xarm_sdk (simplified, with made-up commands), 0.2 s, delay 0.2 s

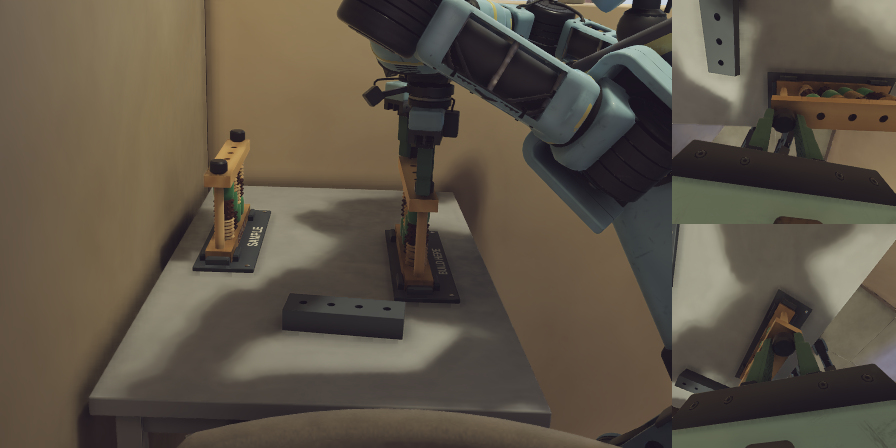R 511 -63 178, 0 0 -100, -28 -96 0, 29. L 385 146 179, 0 0 -100, 36 -93 0, 29. Base. Camera -129 1238 504, 50 -81 -31, -85 -53 3
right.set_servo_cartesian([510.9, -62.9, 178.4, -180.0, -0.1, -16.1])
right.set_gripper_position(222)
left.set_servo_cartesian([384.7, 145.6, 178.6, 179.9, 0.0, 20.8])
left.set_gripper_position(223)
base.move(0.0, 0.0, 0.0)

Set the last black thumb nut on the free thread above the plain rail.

right.set_servo_cartesian([511.4, -62.6, 177.3, -180.0, 0.4, -64.9])
right.set_gripper_position(126)
left.set_servo_cartesian([384.9, 145.8, 177.7, 179.9, 0.0, -29.2])
left.set_gripper_position(129)
base.move(-0.1, 0.1, 0.0)
